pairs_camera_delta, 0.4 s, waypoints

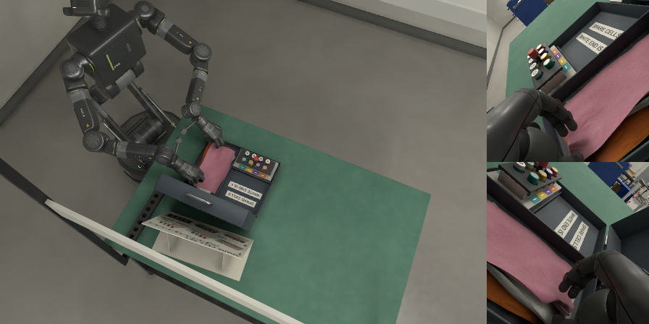R -227 73 1875, 9 46 88, 93 27 -24, 28, tips 15 25 124, 23 68 125, 6 68 125, -10 41 66, -21 39 60. L -144 -90 1956, 8 49 87, -86 -41 31, 27, tips 15 -26 124, 23 -67 125, 6 -68 125, -10 -41 66, -22 -39 59. Base. Camera 2564, -1 -45 -90

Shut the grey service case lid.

R: position x=-27 y=-63 z=-68 rotation rx=+0.2 ry=-0.2 rz=+2.2 grip=-1 thumb thumb_x=+0 thumb_y=+1 thumb_z=+1 index index_x=+1 index_y=-1 index_z=+1 middle middle_x=+0 middle_y=+0 middle_z=+0 little little_x=+0 little_y=+0 little_z=+0 | L: position x=-22 y=-67 z=-65 rotation rx=+1.0 ry=-1.3 rz=+1.8 grip=+1 thumb thumb_x=+0 thumb_y=+0 thumb_z=+0 index index_x=+0 index_y=+0 index_z=+0 middle middle_x=+0 middle_y=-1 middle_z=+0 ring ring_x=+0 ring_y=+0 ring_z=+0 little little_x=+0 little_y=+0 little_z=+0 | base forward=+0 left=+0 turn_left=+0.0
